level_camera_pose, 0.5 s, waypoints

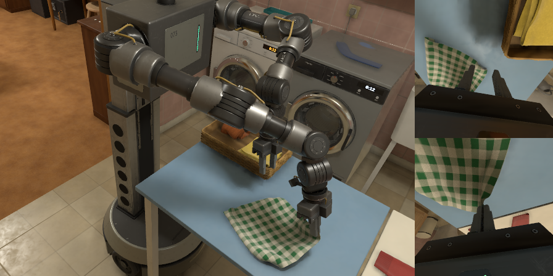R 393 819 619, 22 95 -23, 73 -1 68, 2. L 276 790 851, 13 98 -15, 78 0 63, 40. Base. Camera 903, 5 62 78, 100 -9 0
R598705405522595477573499568002 L569698463513598485578500563040 B500500500

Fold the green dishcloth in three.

R603704400528591471572500569003 L568703450515597481580500561040
